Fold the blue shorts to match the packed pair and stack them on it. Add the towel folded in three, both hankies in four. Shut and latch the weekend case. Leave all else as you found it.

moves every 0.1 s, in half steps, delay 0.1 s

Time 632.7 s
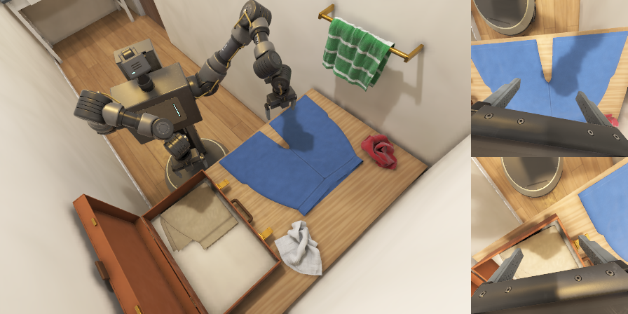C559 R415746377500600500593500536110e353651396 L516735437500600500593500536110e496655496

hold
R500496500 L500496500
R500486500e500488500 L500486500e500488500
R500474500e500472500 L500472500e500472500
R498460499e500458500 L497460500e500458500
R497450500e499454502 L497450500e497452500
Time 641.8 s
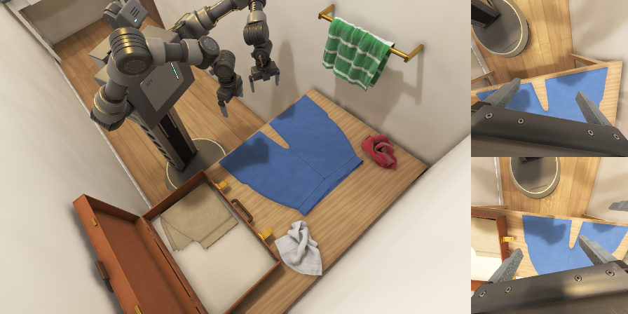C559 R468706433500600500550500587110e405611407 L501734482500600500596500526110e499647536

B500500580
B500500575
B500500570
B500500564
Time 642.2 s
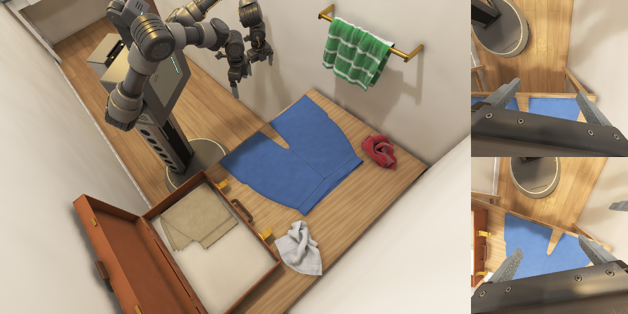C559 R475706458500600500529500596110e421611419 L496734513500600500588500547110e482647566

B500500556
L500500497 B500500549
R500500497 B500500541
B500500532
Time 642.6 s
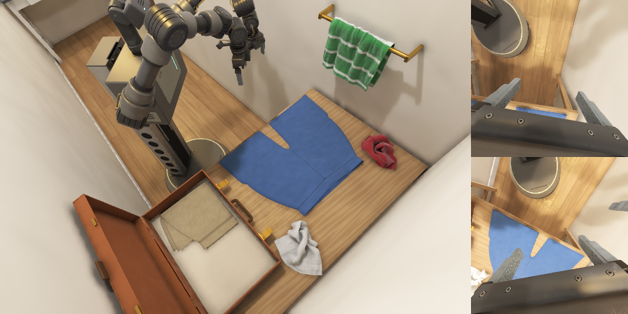C559 R477706474500600500516500599110e430611429 L490734532500600500580500559110e466647585

L500498497 B500500522
R501498496 B500500513
R500498494 L501498496500502500500
L501500496
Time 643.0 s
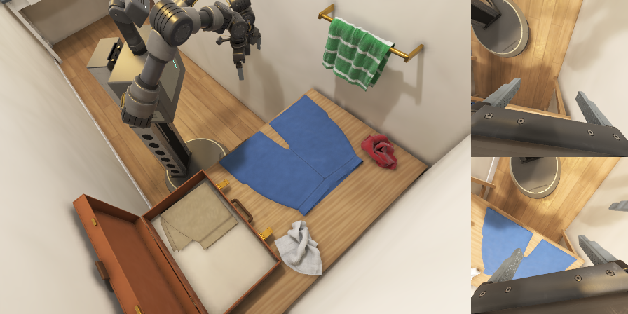C559 R477706482500600500508500600110e433611434 L486734541500600500576500565110e458647592

hold
R500500500
hold
hold
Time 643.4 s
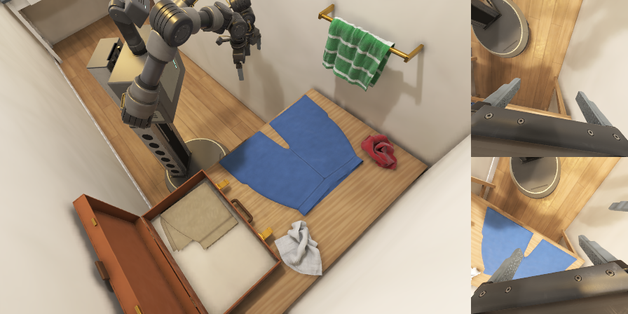C559 R477706481500600500508500600110e433611434 L486734540500600500577500564110e458647591

R501502496500504500500 L501500496500504500500
R505504488500510500497 L504500493501510498497
R508508481503518500500 L506502487503518500500
R511510475503524500497 L507502482503524500494
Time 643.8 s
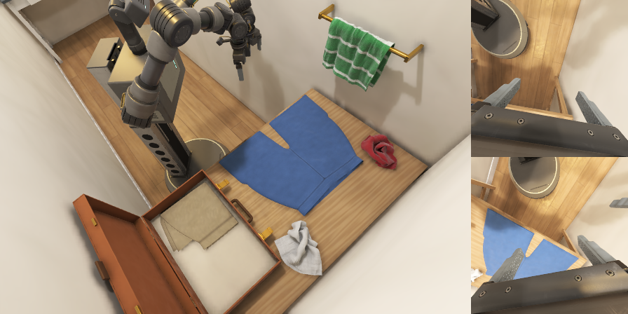C559 R477706480500600500513500599107e433611433 L486735540501600500579499561107e458647591

R513512469503528500500 L509502477504528501500
R516514466503532500500 L512502476504532498500
R516514466503534500500 L512504476504534498500
R516516466503536500495 L511504475504534498495
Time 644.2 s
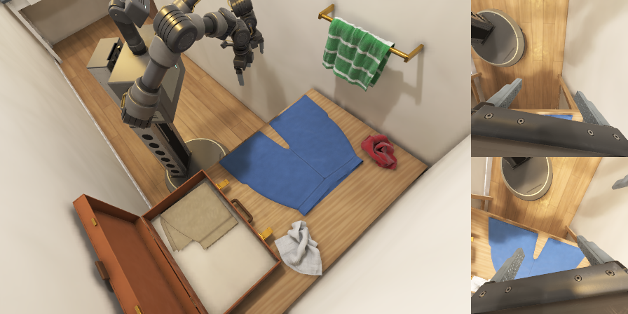C559 R480708475500600502530498595104e436612427 L488735536501600503589498546104e461646585

R516514466503536500500 L511504475506534500500
R517516465503534500497 L512502476506534500497
R517514465503534500500e521516460 L514502475506534500500e511490465
R517514465503534500500e525520455 L512502473503534500500e511490465
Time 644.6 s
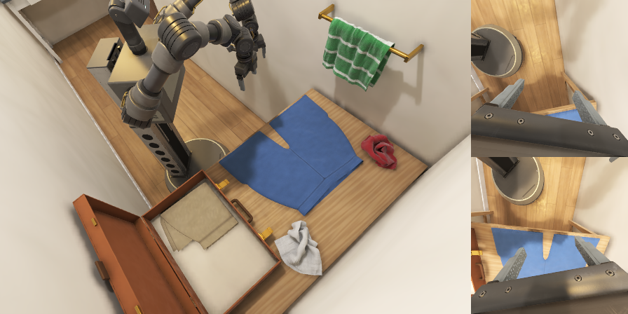C559 R483711468501600504552496585096e440614421 L490736531503600506597496524096e464645579

R516514466503534500500e522520456 L512502473503536500500
R517516465503534500495e517516462 L512504476504534498495
R516516466503534500500 L512504476506534500500
R517514465503534500497 L512502476506534500497
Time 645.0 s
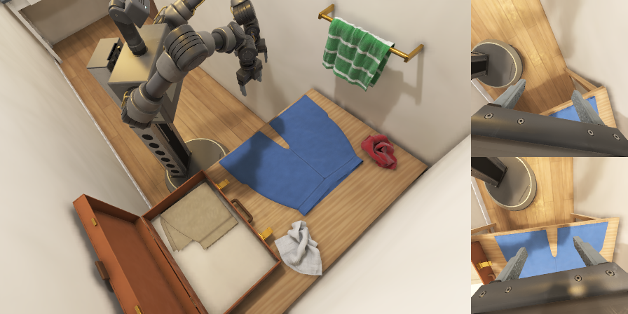C559 R486715461502600506570494571091e444618412 L493736526504600507600496500091e467644572

R516514466503534500500 L512502473504534498500
R517514465503536500500 L511502475504534498497
R516514466503534500500e514520462 L512502476503534500500
R516516466503534500495 L512502476503534500500
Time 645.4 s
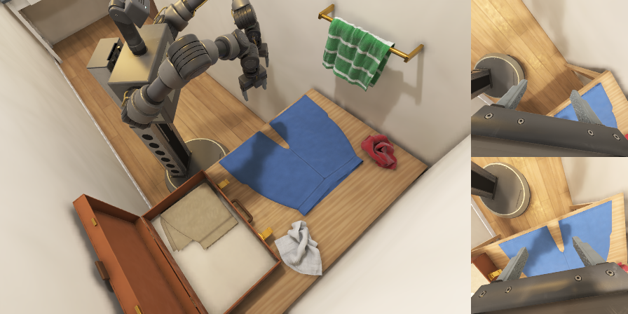C559 R490718453504600507587493549088e446621406 L495737520507599510596495473085e469643566

R516516466503534500500 L514504475504534498500
R517514465503534500497 L512504473506534500495
R517514465503534500500e510522464 L512504473506534500500
R517514465503536497500e514528459 L512502473504534498497
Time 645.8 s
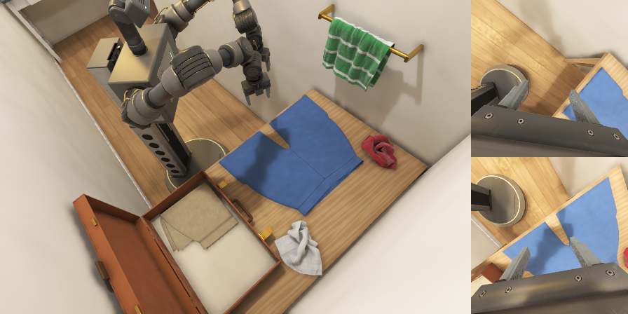C559 R493721446506600508596492527080e449624398 L498738515510599511587497451080e470643560

R517516465503536500500 L514502475504534498500
R517514465503534500495 L514502475504534498500
R517516465503534500500 L512504476504534501500
R516514466503534500497 L511504475504534501495e501494472
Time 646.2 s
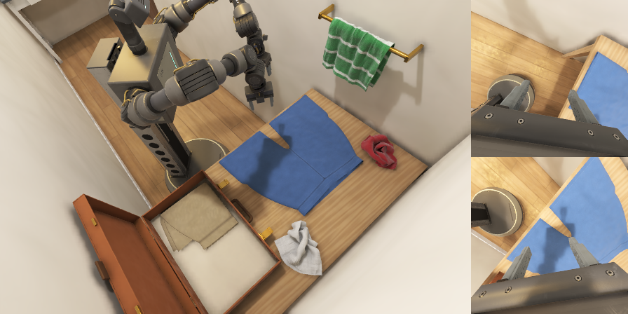C559 R497724439508599508600491503075e451629391 L501738510513598511573498432077e471643554

R516514466503534500500 L511502475504534498500
R517514465503534500497 L512502473504536498497
R517516465503534500500 L512502473504534498500
R517516465503534500500 L514504475504534498500
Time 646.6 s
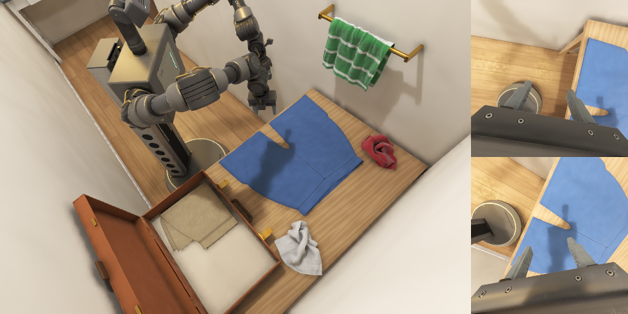C559 R500727432510599508597492479069e451633386 L503739505516598510554500416069e471642549

R517516465501534498500 L514504475504534498500
R517514465501534498495 L514504475506534500495
R516514466503534500500 L512502473504534501500
R516514466504536498497 L512502473503534500497
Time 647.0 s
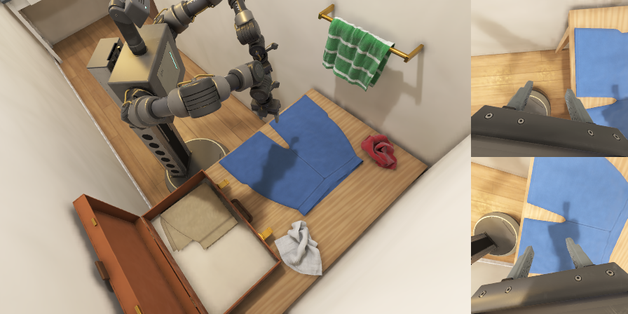C559 R503730425513599507590492456064e452636381 L506740500519598510533503406064e472642544

R517514465503536500500 L512502473504534498500
R517514465503534500500e505530473 L512502473504534498500
R517514465503534500500e505532473 L512502473504536498500
R515516463503534500495 L512504473504536498495
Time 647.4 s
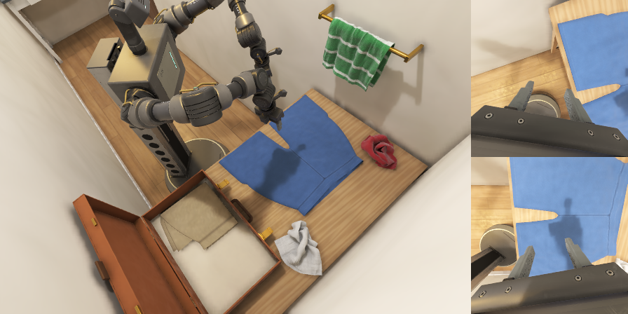C559 R506733418514599506576493436061e452641376 L508740494521597507510505401061e472643539

R517516465503534500500 L512504473504534498500
R517516465503534500497 L511502475504534501497e497496476
R516514466503534500500 L511502475504534501500
R517514465503534500500 L512502473504534498500
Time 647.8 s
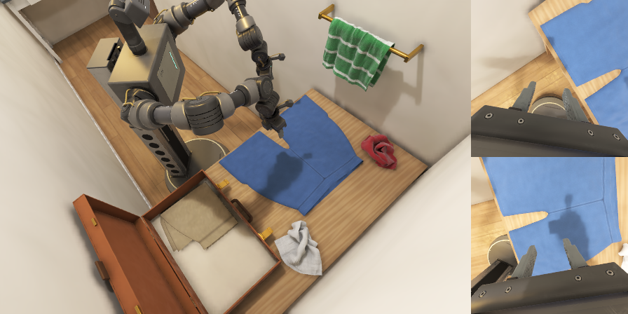C559 R510736411516599505559495419053e453646372 L510741489523597505486508401053e472643535

R514512468501532498500 L511504475504530498500
R513512472501528498497 L510502479503526500497
R510508479501520498500 L507502485503520500500
R507506485501514498500 L503500490501514498500
